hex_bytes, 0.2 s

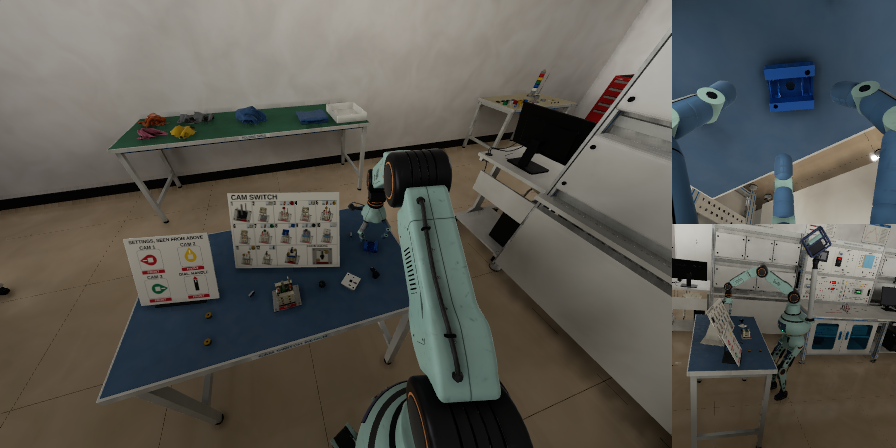R 145 653 656, 0 100 -1, 74 0 67, 83, tips 0 -50 146, 43 25 147, -43 24 147. Base. Camera 748, 0 68 74, 100 0 0

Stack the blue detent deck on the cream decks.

81182B95D8117FD8DA68C800800800800800800800800800800800800
